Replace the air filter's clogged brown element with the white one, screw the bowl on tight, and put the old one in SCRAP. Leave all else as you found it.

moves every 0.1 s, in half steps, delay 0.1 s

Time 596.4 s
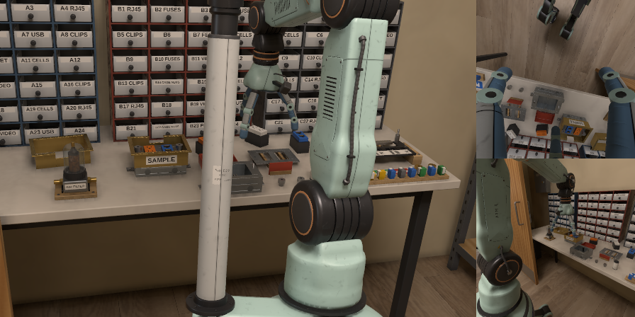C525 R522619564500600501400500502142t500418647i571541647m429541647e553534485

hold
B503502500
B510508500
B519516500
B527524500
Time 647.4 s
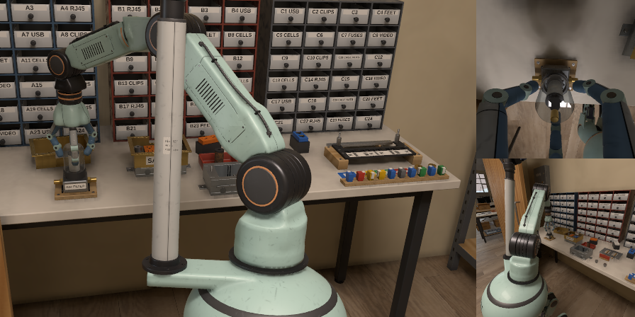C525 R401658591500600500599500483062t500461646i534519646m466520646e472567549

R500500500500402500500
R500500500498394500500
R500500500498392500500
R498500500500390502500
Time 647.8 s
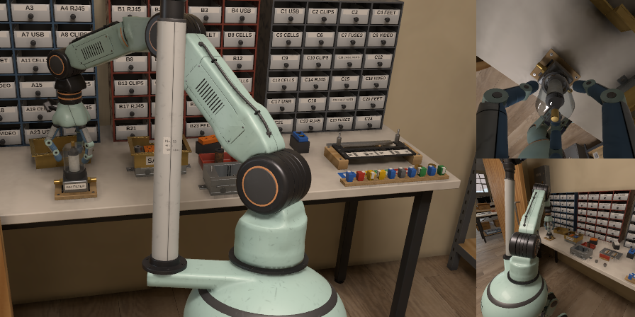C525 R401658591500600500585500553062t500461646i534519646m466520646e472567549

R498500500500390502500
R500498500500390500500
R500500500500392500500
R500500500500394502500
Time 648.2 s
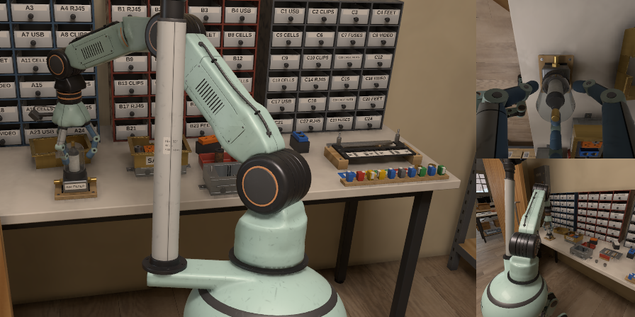C525 R401658591500600500516500599062t500461646i534519646m466520646e472567549

R500500500500392502500
R502500500500390500500
R500500500500390500500
R500500500500390500500
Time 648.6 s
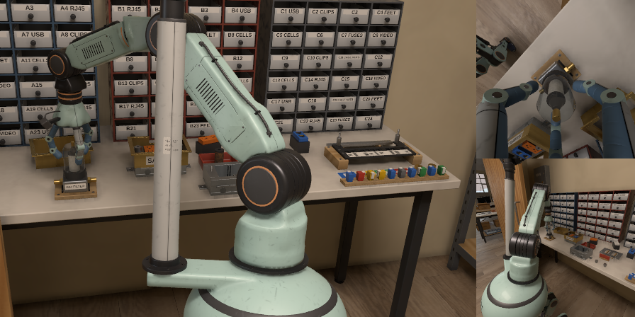C525 R401658591500600500438500579062t500461646i534519646m466520646e472567549

R500500500500392500500
R500500500500392500500
R500500500500394500500t500505500i495497500m505497500
R500500500500412500500t500511500i490494500m510494500
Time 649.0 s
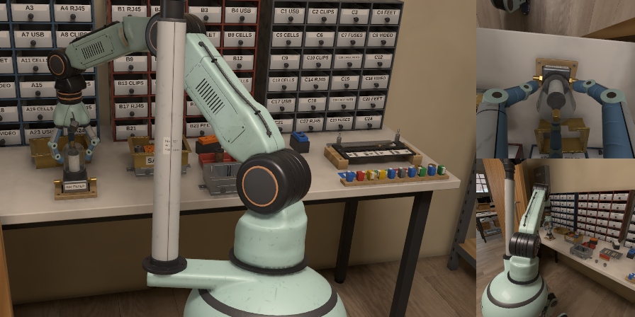C525 R401658591500600500400500509062t500461646i534519646m466520646e472567549

R500498500500442500500t500511500m510494500
R500500500500490500500t500510500i491495500m503498500
R500500500500536500500t500508497i489493495m512493495
R500502500500576500500t500517492i476486488m525485487
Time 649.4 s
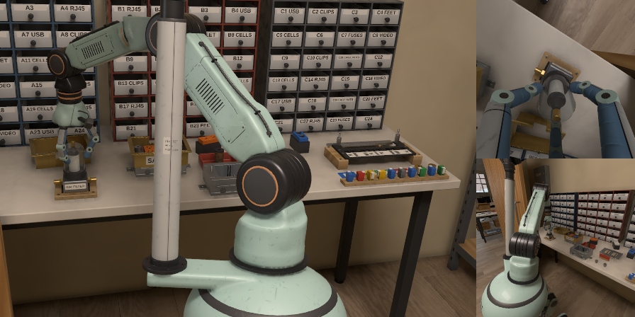C525 R401658591500600500402500481050t500468647i529517647m471518647e472567549

R498502500500600500500t500525488i467481480m534480480
R500500500500608500500i468482482m532481482
R500500500500608500500i468484482
R500500500500610498500
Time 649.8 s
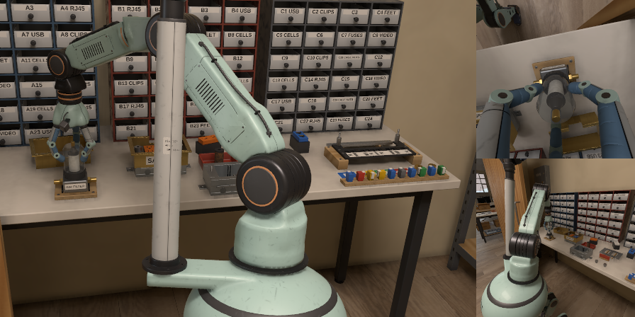C525 R401658591500600500415500552048t500469646i528515646m473517646e472567549

R500500500500610498500
R500500500500610500500
R502500500500610500500
R502500502500610500500
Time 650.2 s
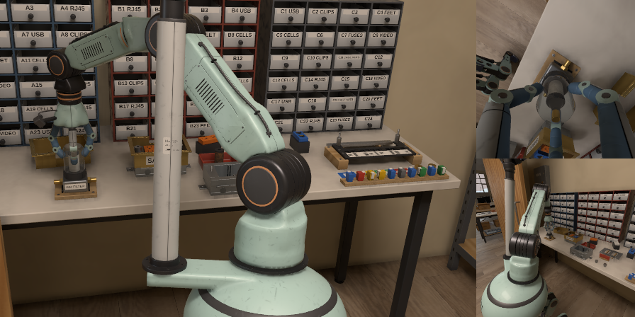C525 R401659591500600500482500598048t500469646i528515646m472517646e472568549

R502500502500610500500
R502500500500608498500
R502500500500608498500
R502500500500608500500
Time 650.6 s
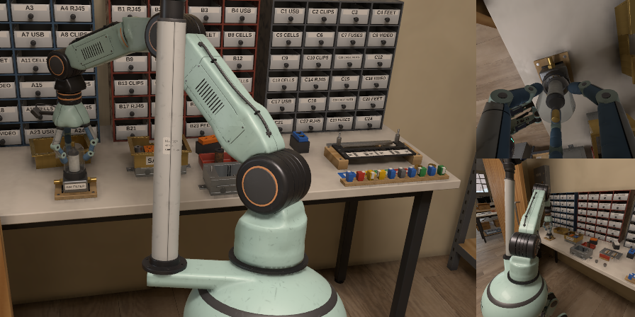C525 R401659591500600500560500580048t500468646i528515646m472517646e472568549

R502500500500610500500t500525489m530480483
R502500500500610498500
R502500500500606498500
R502500500500588500500i466487483
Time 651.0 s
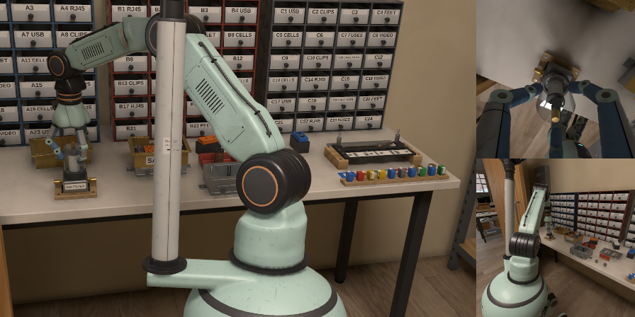C525 R401659591500600500599500510048t500468646i529514646m474517646e472567549

R502500502500564500500
R502500502500536498500i462494483m524474483
Ri460497482m521470483
R502500504500506500500i459500483m520467483
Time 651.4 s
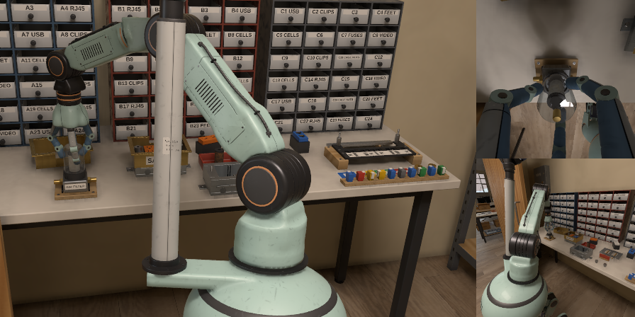C525 R400659590500600500596500473048t500469646i533507645m479523645e472567549

hold
Rt500519492i467499487m518474487
Rt500507498i490498498m507492497
R502498500500502500500t500499500i502500500m501500500
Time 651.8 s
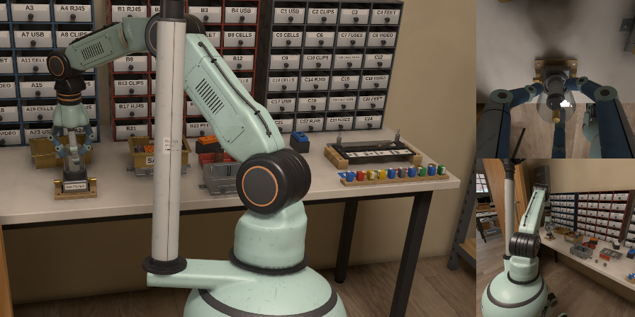C525 R401659591500600500596500472048t500468646i531507645m478523646e472567549

R502496500t500497500i504502500m499501500
R502494500t500496500i505504500m497502500
R502482502t500484500i513512501m483505500
R500468500t500483500i509514501m480503500
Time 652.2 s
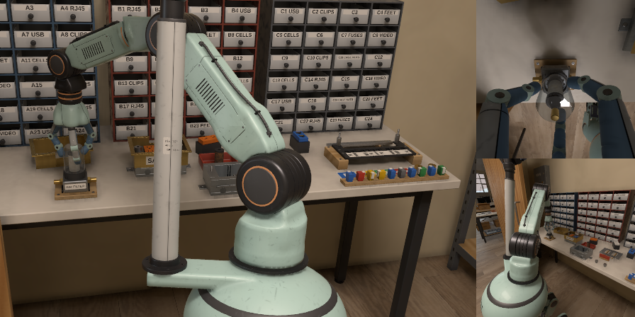C525 R401658591500600500596500472056t500464646i536509645m475525646e472567549

R498442500t500489500i505513501m485500500
R500416500t500497500m493498500
R500404500t500501500m498498500
R500404500i500502500
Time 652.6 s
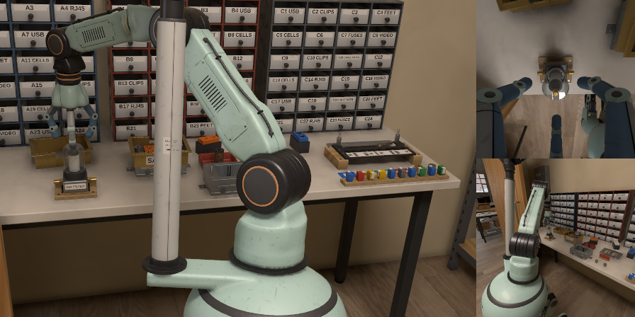C525 R401643591499600500596501472082t500450646i542523647m458526646e474564547

R500424500m500499500
R500444500
R500472500
hold
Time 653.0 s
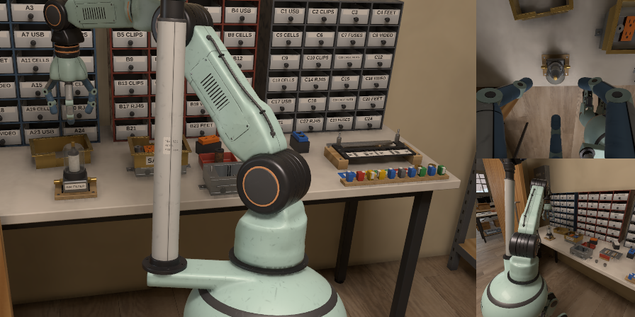C525 R401628591499600500596501471082t500451646i542524646m458525646e476561545

hold
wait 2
R500500500500498500500
hold
hold
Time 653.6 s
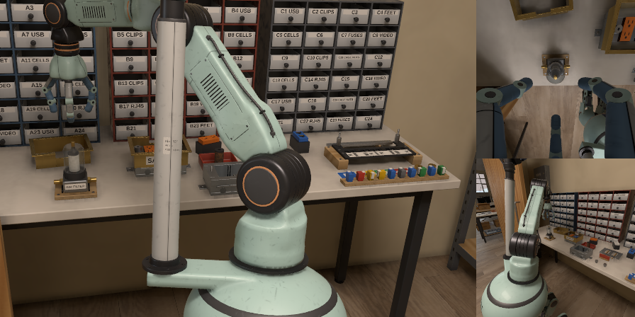C525 R401627591500600500596500472082t500451646i542524646m458525646e475561545

hold
hold
hold
hold
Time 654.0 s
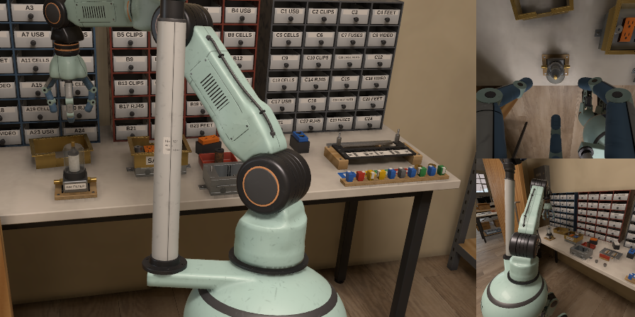C525 R401627591500600500596500472082t500451646i542524646m458525646e475561545

hold
hold
hold
hold
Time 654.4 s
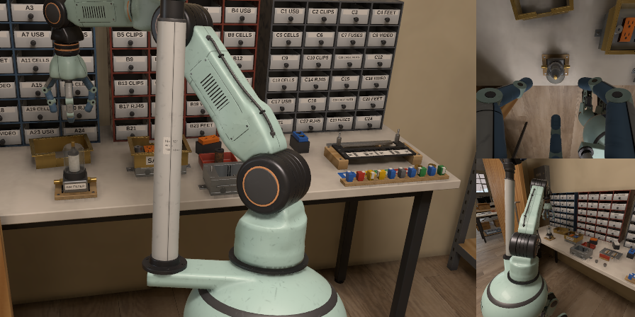C525 R401627591500600500596500472082t500451646i542524646m458525646e475561545

done
